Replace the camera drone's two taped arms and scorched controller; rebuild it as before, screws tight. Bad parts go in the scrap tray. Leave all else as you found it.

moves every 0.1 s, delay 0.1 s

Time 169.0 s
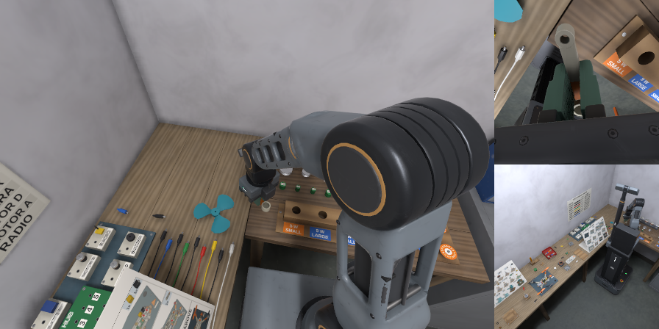C552 R513650336499600501581500559011e535541282 E508552

R551492491499510499500
R533495494500507499500
R513498498
hold
hold
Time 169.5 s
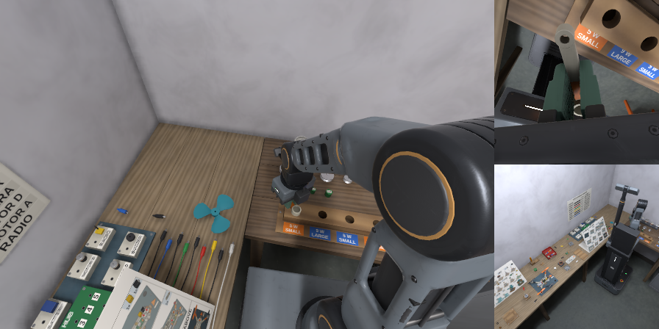C552 R531647332500600501588500548011e543537274 E508552

hold
B498500500
B494500500
B488500500
B482500501
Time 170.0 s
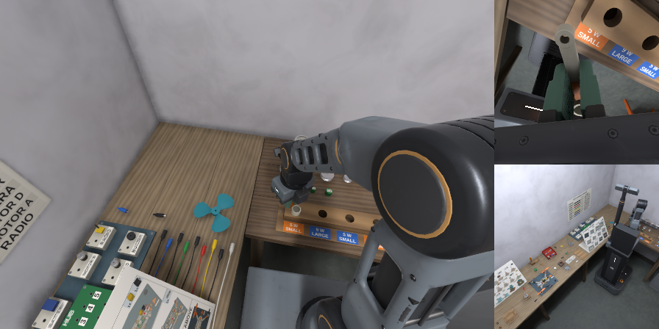C552 R531647332500600501588500548011e543537275 E508552

B476500502
B471500502
B466500503
B461500503
B456500503
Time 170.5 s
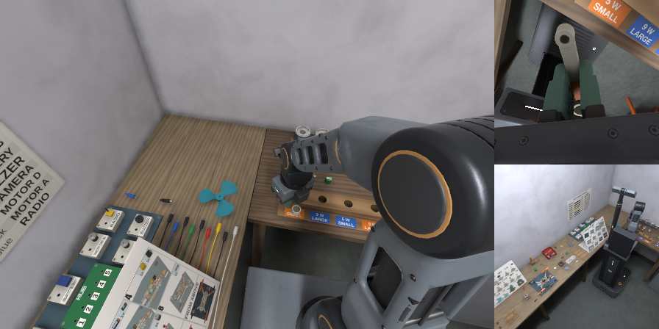C552 R531647332500600501588500548011e543537276 E508552

B452500503
B447500504
B443500505
B440500505
B437500505
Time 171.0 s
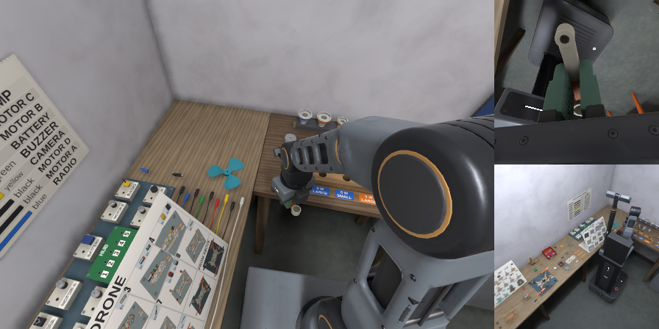C552 R531647332500600501588500548011e544537277 E508552

B434500504
B431499504
B429499505
B427499504
B426500503
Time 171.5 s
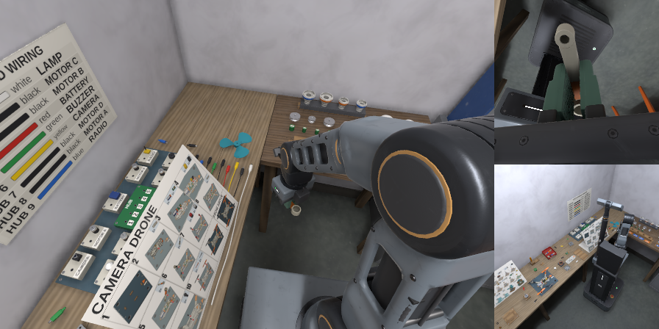C552 R531647332500600501588500548011e544537278 E508552

B425500504
B425500505
B425499506
B426499505
B427500504
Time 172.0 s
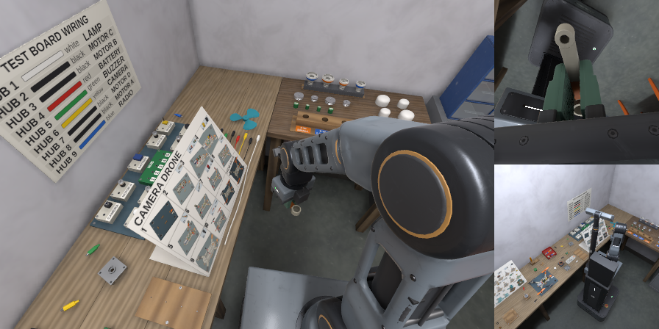C552 R531647332500600501588500548011e544537278 E508552

B428500502
B430500504
B432500505
B434500505
B437500505
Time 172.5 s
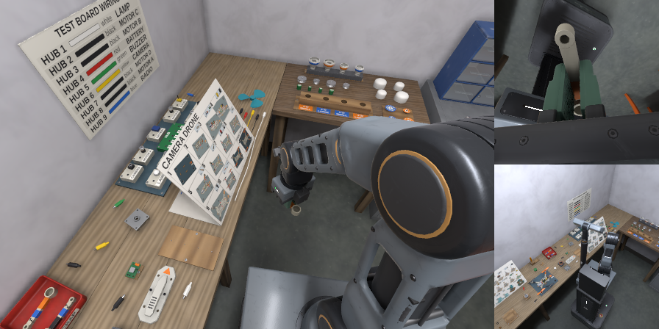C552 R531647332500600501588500548011e544537278 E508552

B441500505
B445500504
B449500504
B452500503
B457500503
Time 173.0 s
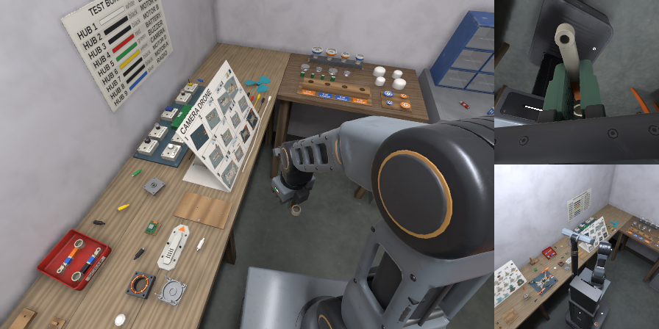C552 R531647332500600501588500548011e544537277 E508552

B462500503
B468500502
B473500502
B478500501
B483500501
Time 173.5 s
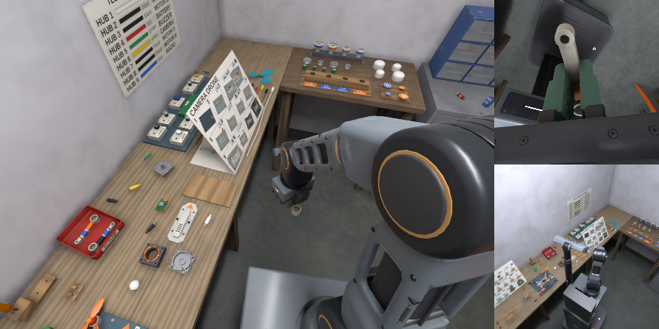C552 R531647332500600501588500548011e543537275 E508552

B489500500
B495500500
B499500502
B501500507
B503500515
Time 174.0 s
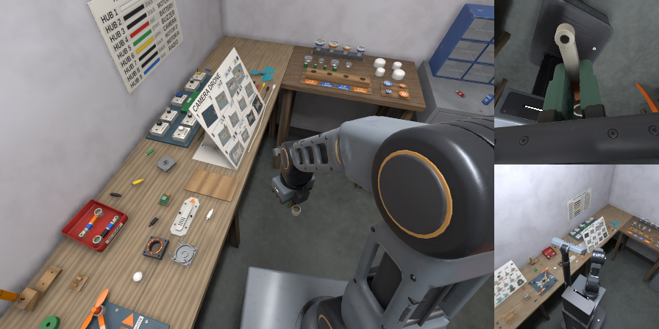C552 R531647332500600501588500548011e543537274 E508552

B504500523
B505500530
B506500536
B507500543
B508500549
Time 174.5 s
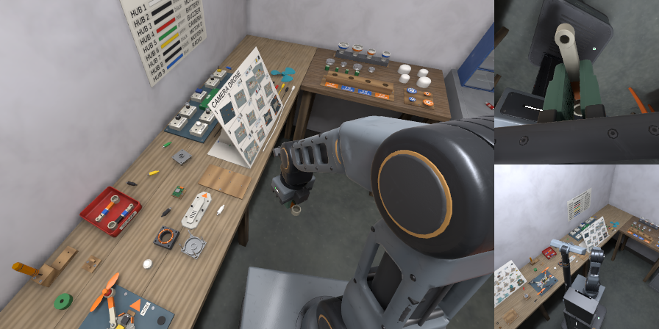C552 R531647332500600501588500548011e544537274 E508552

B509500555
R499500500 B510500561
B511500566
B511501570
B512501574
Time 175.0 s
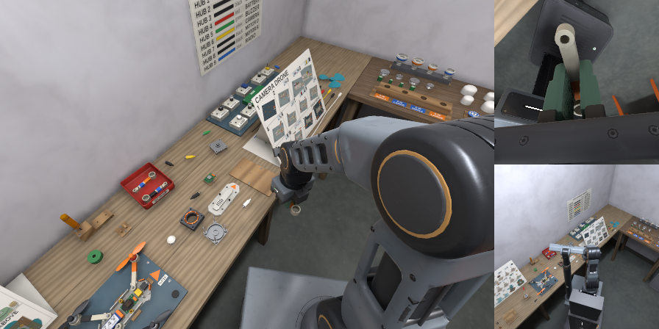C552 R531647332500600501588500548011e544537274 E508552

B513501577
B513501580
B513501582
B514501584
B514501585
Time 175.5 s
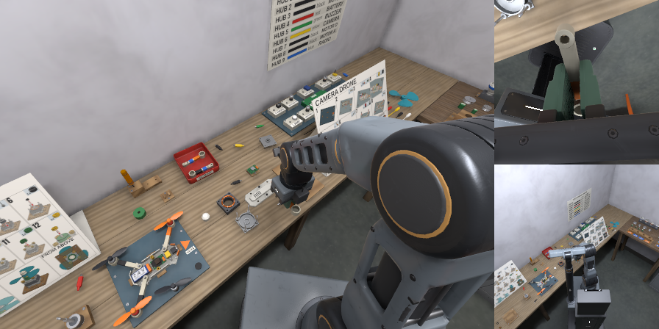C552 R531647332500600501588500548011e544537274 E508552

B514501586
B514501586
B514501585
B513501583
B513501581
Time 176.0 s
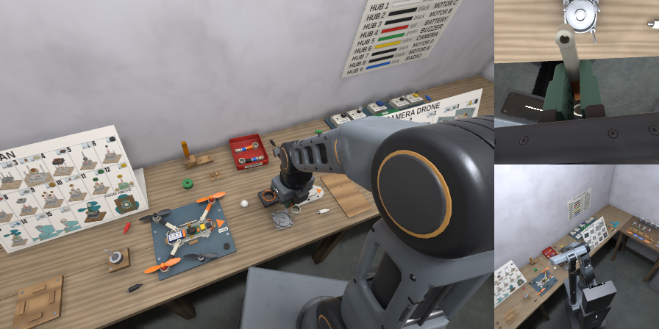C552 R531647332500600501588500548011e544537273 E508552

B513501578
B512501575
B511501571
B511501566
B511501561
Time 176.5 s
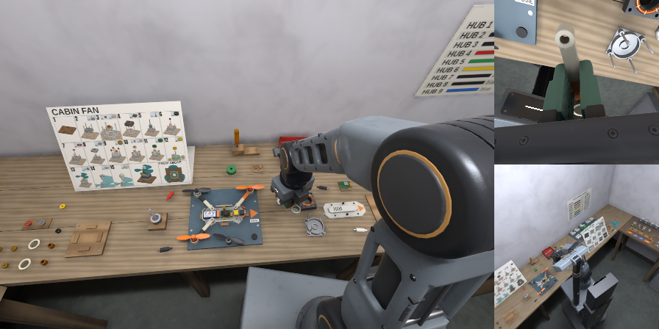C552 R531647332500600501588500548011e544537274 E508552

B509501556
B508501550
B507501543
B506501537
B505500531
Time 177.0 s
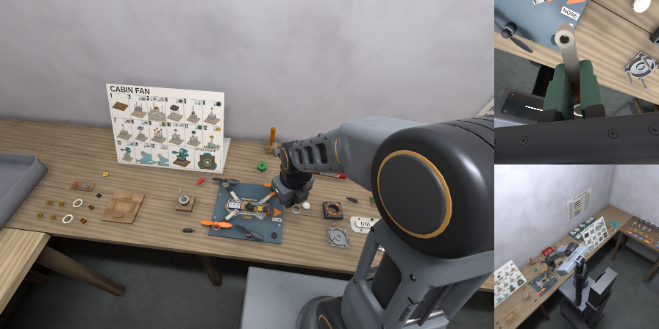C552 R531647332500600501588500548011e543537274 E508552

B504500524
R501500500 B503500517
B502500510
hold
hold
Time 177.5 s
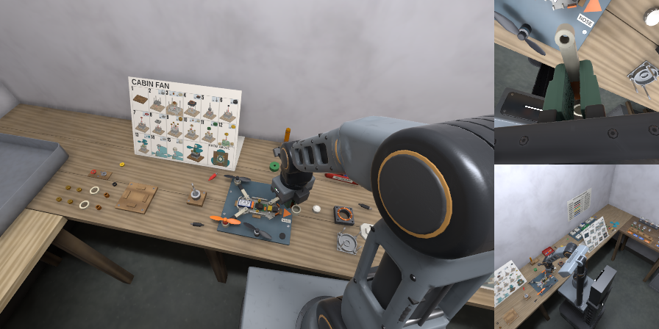C552 R531647332500600501588500548011e543537274 E508552

hold
R501518500
R502536500
R503546500
R503546500500501500500
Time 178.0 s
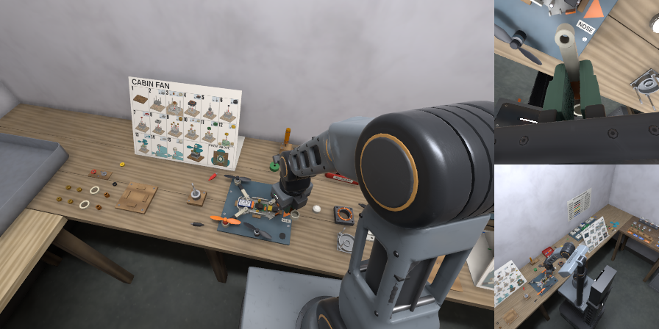C552 R531657332500600500588500548011e542540280 E508552

R503539500
R502528500
R501515499
hold
R500500500
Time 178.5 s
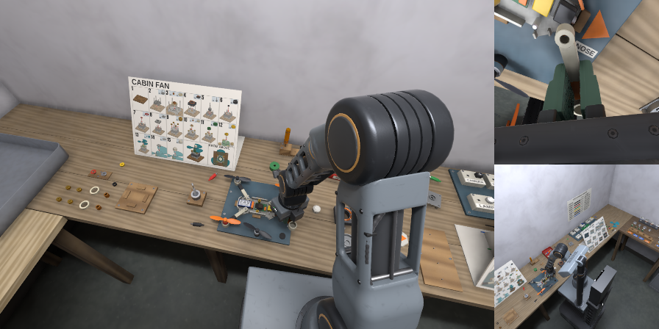C552 R532673332500600500588500547011e539547296 E508552

hold
R498500500
R491503496
R485506492
R485508492
R489508495
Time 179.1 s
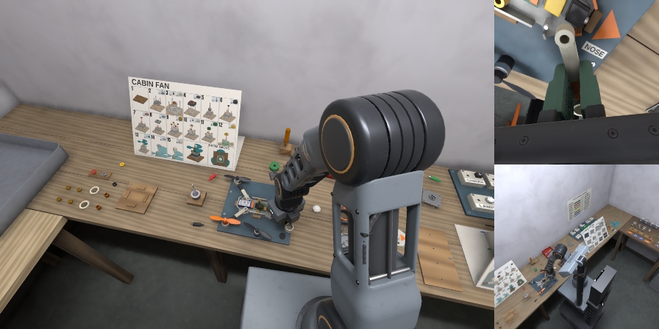C552 R529674331500600500588500547011e537548296 E508552

R494505497
hold
hold
hold
R501502500
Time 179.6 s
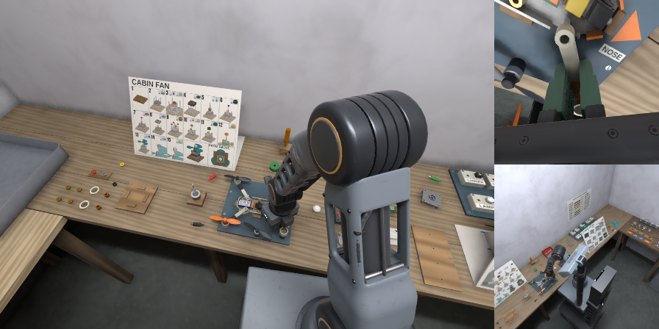C552 R526676329500600500588500547011e535549297 E508552

R501505500
R500508501
R500510500
R500510500
R500509500
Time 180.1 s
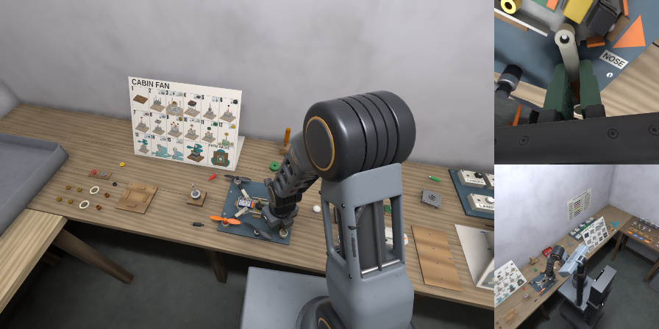C552 R526680329500600500588500547011e534551300 E508552

hold
R500502500
hold
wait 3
R500500499
hold
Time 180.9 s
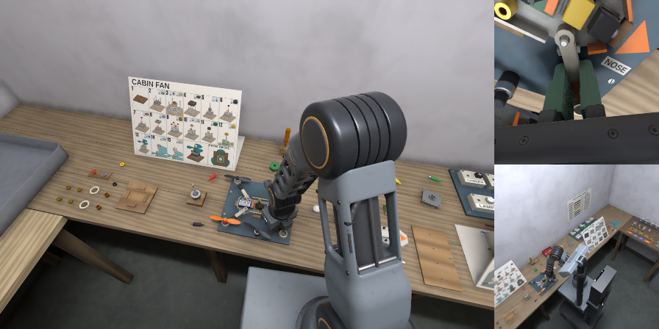C552 R526682329500600500588500547011e534553302 E508552

hold
hold
R499500500500500500511
hold
R500500500
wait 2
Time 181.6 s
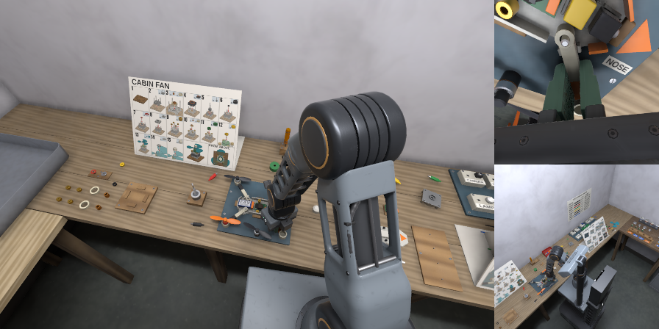C552 R526682329500600501588500547012e533553302 E508552

hold
hold
hold
R500486500500500500508
R499473499500498500500
R489469492500485500500
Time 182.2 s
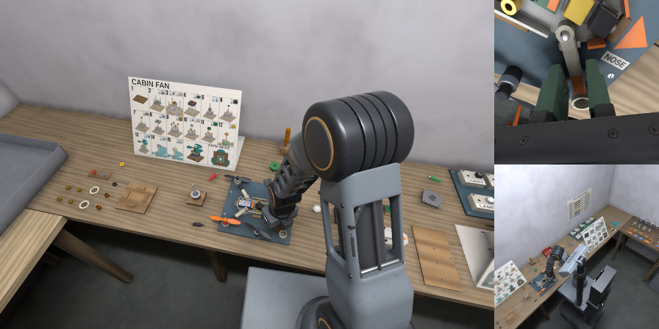C552 R526678329500600501588500548022e534551300 E508552

R478475484500471500500
R473483480500464500500
R475490481500466500500
R484496488499478500500
R495499496
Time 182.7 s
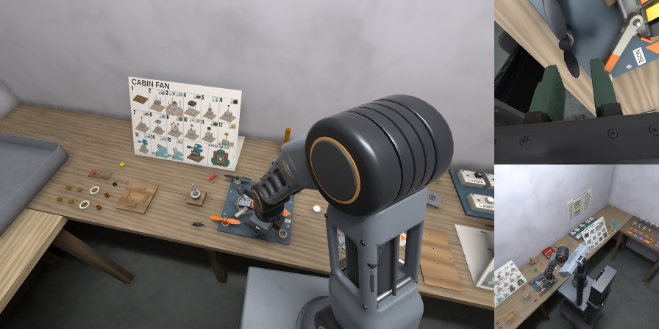C552 R514668321500600501553499585030e532543286 E508552

hold
hold
R491512504
R484523508501500500500
R488523507
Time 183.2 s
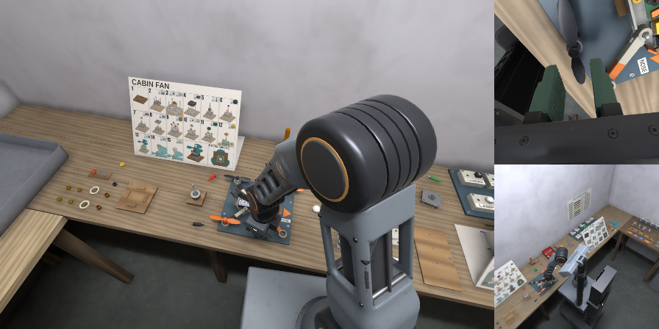C552 R511671322500600500550500586030e530545288 E508552

R496516502
R501512499
R500510500
R500506500
hold
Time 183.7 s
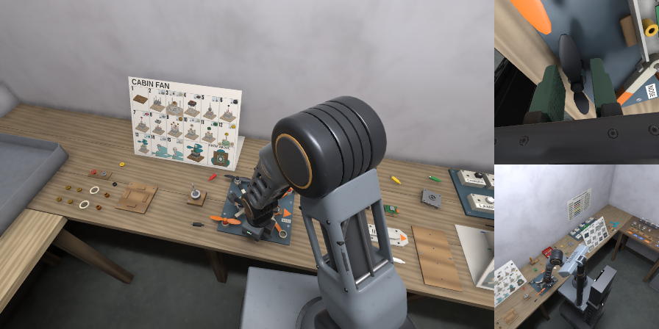C552 R510679323500600501550499586030e524551295 E508552

hold
R500500500500500500485
hold
hold
hold
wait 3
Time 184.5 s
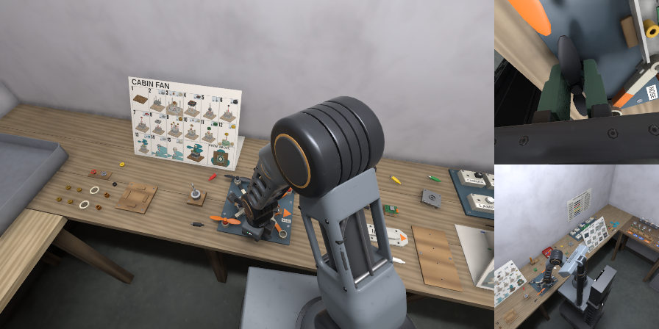C552 R510680323500600501550499586017e524551296 E508552

hold
R500493500500501500496
R500486501
R500482500
R504483500500498500500
R520487503500491500500
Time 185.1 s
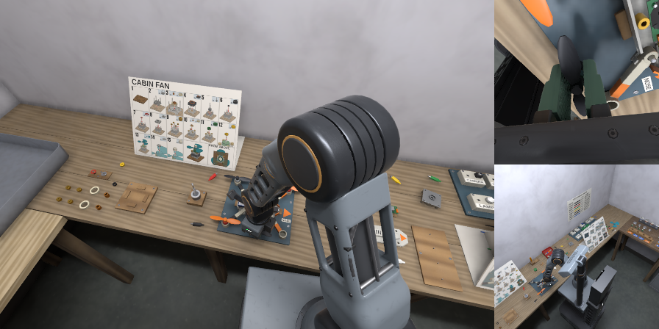C552 R510675323500600501551499586017e526548292 E508552

R537492506499483500500
R542497507499479500500
R537499506500480499500
R522500503500487499500
R507500501500495499500
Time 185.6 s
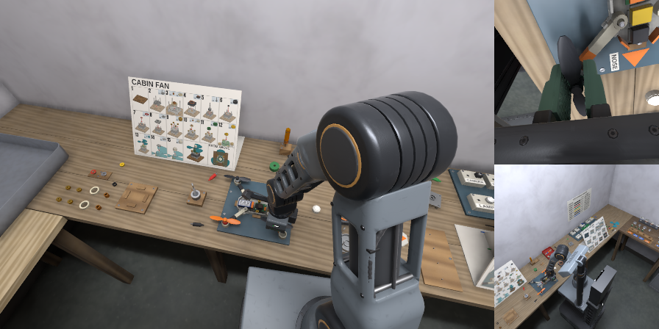C552 R526671325500600501525499597017e536545290 E508552

hold
hold
R504506491
R507510483
R505507487
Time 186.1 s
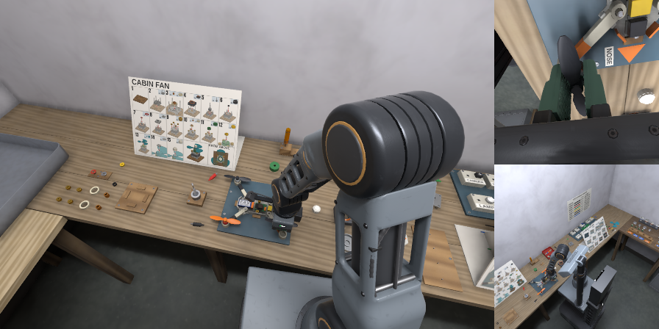C552 R528672324501600501521499598017e537545291 E508552

R502502496
hold
hold
R500501500
R500502500
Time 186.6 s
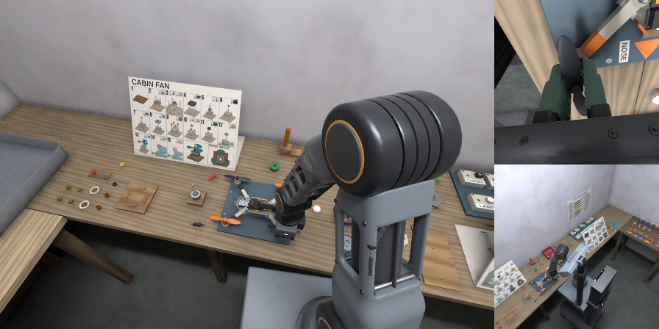C552 R530674321501600501521499598017e537545291 E508552

R500503500
R500503500
R500502500
R500501500
hold
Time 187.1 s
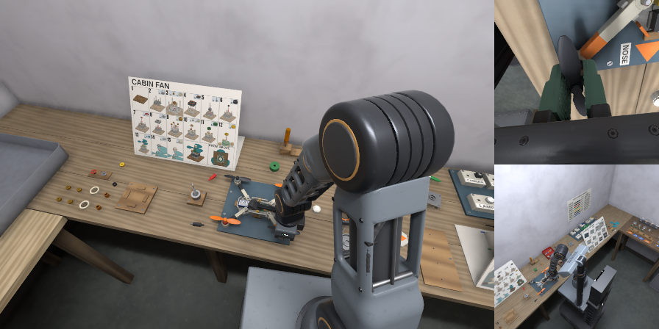C552 R530675321501600501521499598017e537546293 E508552

hold
R500503500
R500506500
R500507500
R500505500
R500503500
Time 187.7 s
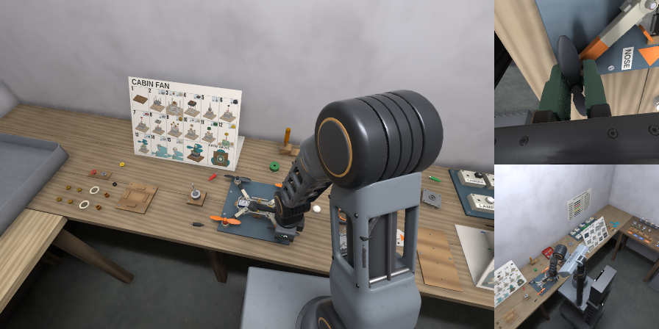C552 R530677321501600501521499598017e536547295 E508552

R500501500
hold
hold
R500500500500500500511
hold
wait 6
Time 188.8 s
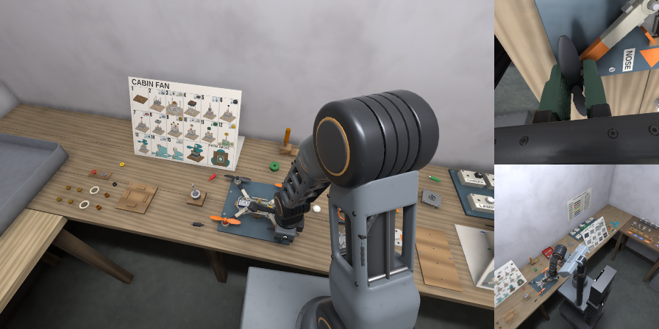C552 R530678321501600501521499598017e536548296 E508552

hold
hold
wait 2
R500483500500500500491
R499468503500500499500
R490474515499500493500
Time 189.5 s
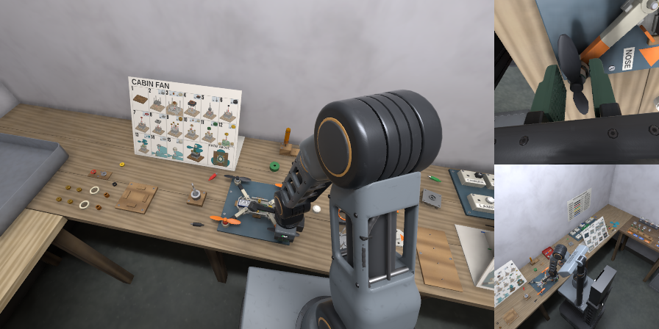C552 R530675321501600501521499598028e537546293 E508552

R479489531497500486500
R469497544496500483500
R467499547496500483500
R473500540497500483500
R480501531497500484500
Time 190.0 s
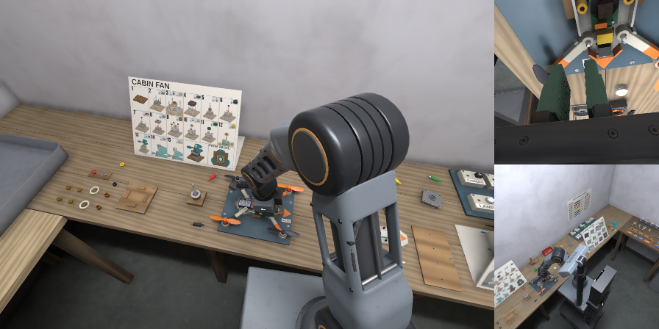C552 R518668338523597495521500598019e527550296 E508552

R489500517499500490500
R497500505500500496500
hold
hold
R510509498
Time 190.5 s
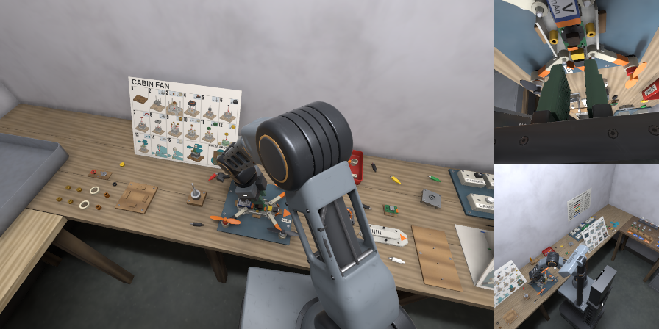C552 R512668346539592493521499598019e520558302 E508552

R519517496
R516520496
R506517498
R500515500
R499512500
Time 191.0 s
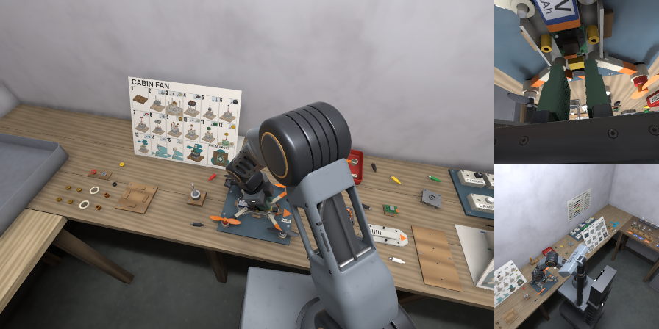C552 R518675345538592493521499598019e521560305 E508552

R499507500
hold
R500500500
hold
R500500500500500501481
hold
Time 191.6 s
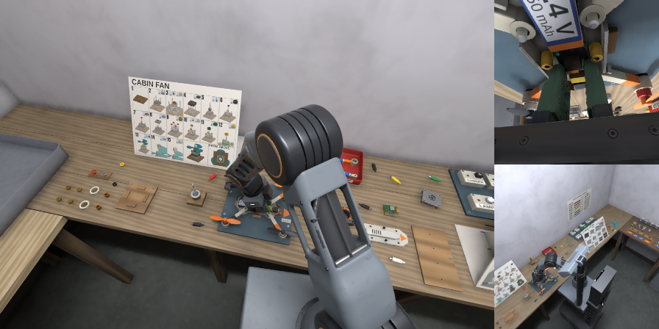C552 R518679345538592493521499598019e520563307 E508552

R501500500500500500500
hold
hold
hold
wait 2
R500494500
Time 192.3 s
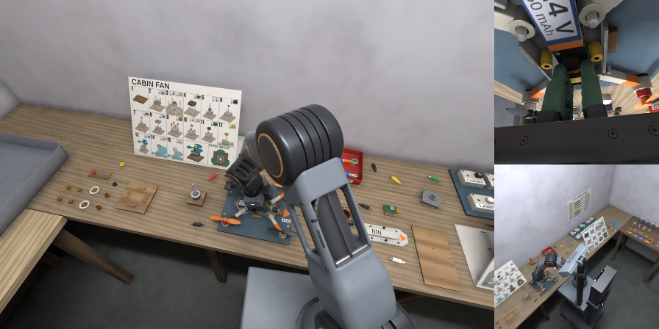C552 R518679345538592493521499598013e520562307 E508552

R500489500
R500486500
R502484501
R510477506500501500500
R522472512
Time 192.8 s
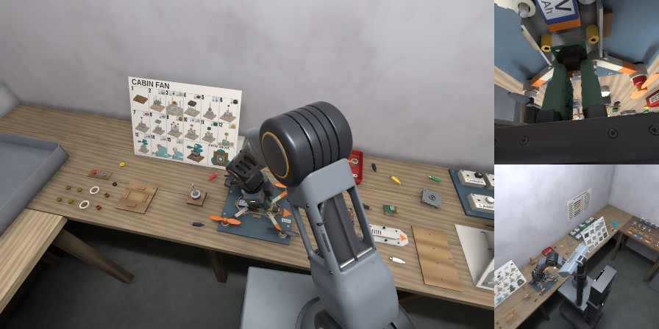C552 R518673345538592493521499598013e522559304 E508552

R537476520499502500500
R549484527
R555492530500502499500
R556497530
R556500530501501500500
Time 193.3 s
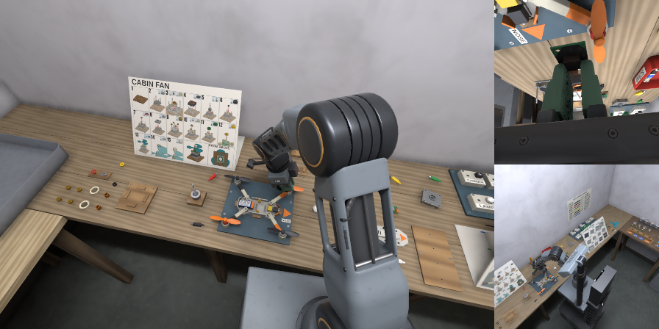C552 R539663356537592491524500597013e534555305 E508552

R555501531501501500500
R555501531500502499500
R556501531
R557501531500501500500
R557502531501502500500
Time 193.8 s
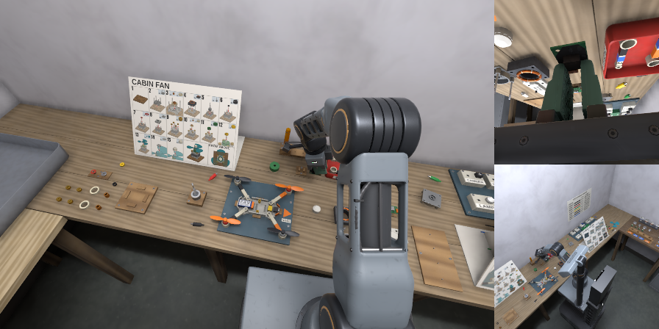C552 R569662372538592490527500596013e549562313 E508552

R554504530
R550507528501501499500
R540511522500501499500
R528515515500501500500
R513511509501501500500
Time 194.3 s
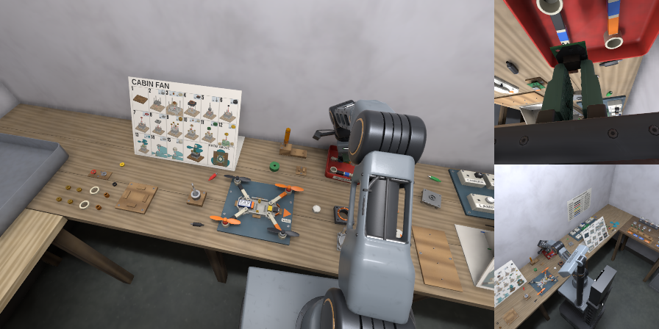C552 R596665387537592489530500595013e562576322 E508552

hold
hold
hold
hold
R500500500
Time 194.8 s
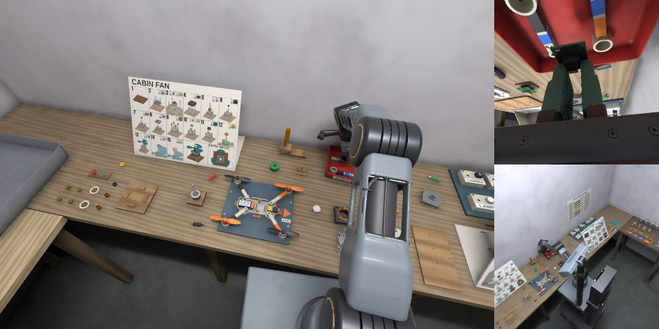C552 R600668389537592489531499595013e564580323 E508552

R500503500
R501509499
R501517499
R501522499
R500524500
R500523500
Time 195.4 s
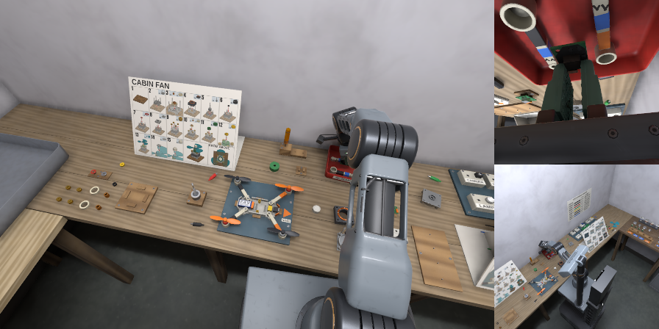C552 R600674389537592489531499595013e564584325 E508552

R500516499
R500507500
hold
hold
hold
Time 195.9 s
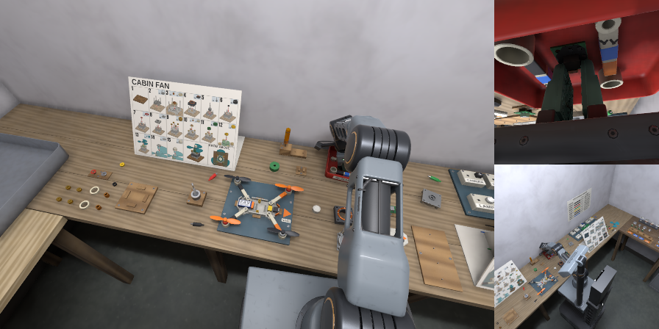C552 R600681389537592489531499595013e565588326 E508552

hold
R500500500500500500510
R500500500500500500506
hold
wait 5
R500475500
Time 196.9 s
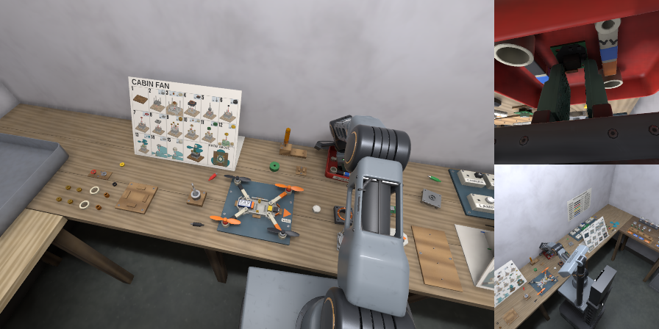C552 R600681389537592489531499595019e565588326 E508552

R501453498
R507456486500499500500
R514475473499498500500
R523487460499497500500
R527493451500497500500
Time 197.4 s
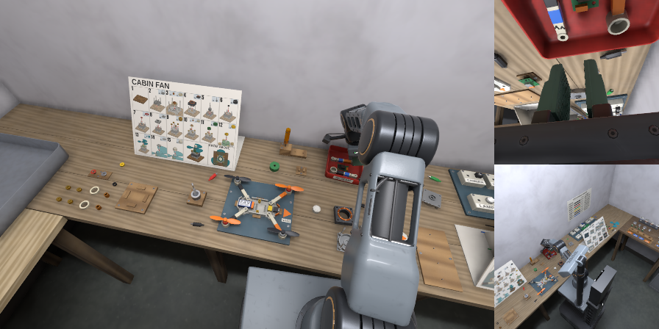C552 R604665381537592490528499596019e565574320 E508552

R528497447500497500500
R528499448500498500500
R526502450499497500500
R524505454499497500500
R519509464500497500500
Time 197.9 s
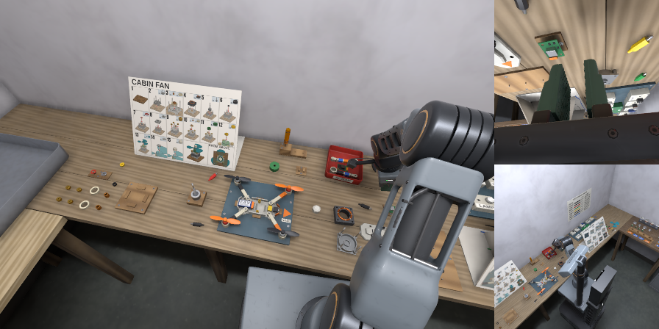C552 R619664354538592492522499597019e572560306 E508552

R513511474500498499500
R507508486
hold
hold
hold
R511512498
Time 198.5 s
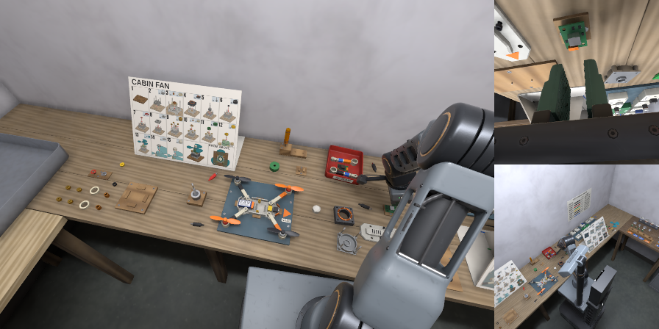C552 R624668344539592493520499598019e576558301 E508552

R521523496
R517523497
R505516499
R499511500500500500500
R499510500
